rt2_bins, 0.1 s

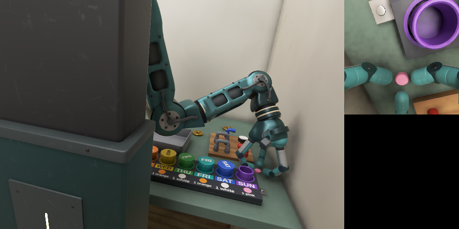R 190 -355 8, 0 1 -100, 72 70 1, 27, tips 0 -22 137, 19 11 136, -19 11 136. Base. Camera -356 -202 317, 93 19 -31, 23 -97 9

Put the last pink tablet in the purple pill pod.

0 128 128 126 128 128 128 218 128 130 128 126 127 128 130 127 128 128 128 128
